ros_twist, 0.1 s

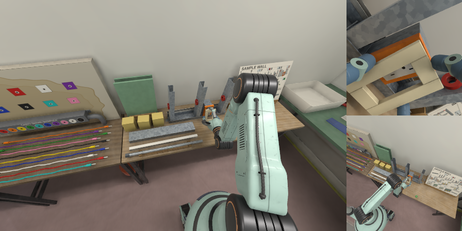R 537 -176 104, 97 -15 -20, -2 -83 56, 76, tips 0 -47 147, 38 22 146, -41 23 147. Base. Head -12 50. Camera 45 194 759, 63 -13 -77, -21 -98 0

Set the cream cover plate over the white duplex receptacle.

twist: {linear: {x: 0.059, y: -0.003, z: 0.003}, angular: {x: 0.13, y: -0.15, z: 0.04}}
gripper: {position: 0.062}
thumb: {thumb_x: 0.000, thumb_y: 0.000, thumb_z: 0.000}
index: {index_x: 0.000, index_y: 0.000, index_z: 0.000}
middle: {middle_x: 0.000, middle_y: 0.000, middle_z: 0.000}
cmd_vel: {linear: {x: 0.000, y: 0.000}, angular: {z: 0.00}}
head: {pan: 0.00, tilt: 0.00}
